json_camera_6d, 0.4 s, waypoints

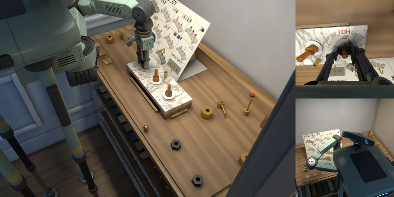R -15 -167 1157, 0 68 73, -44 -66 61, 33. Base. Camera 838, 0 -68 -73
{"arm": {"position": [-0.015, -0.167, 1.157], "rotation": [-0.898, 0.326, -0.297, -0.441, -0.657, 0.611], "gripper": 0.033}, "base": [0.000, 0.000, 0.000]}

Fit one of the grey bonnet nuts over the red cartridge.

{"arm": {"position": [-0.014, -0.167, 1.158], "rotation": [-0.988, 0.116, -0.102, -0.155, -0.724, 0.672], "gripper": 0.048}, "base": [0.000, 0.000, 0.000]}
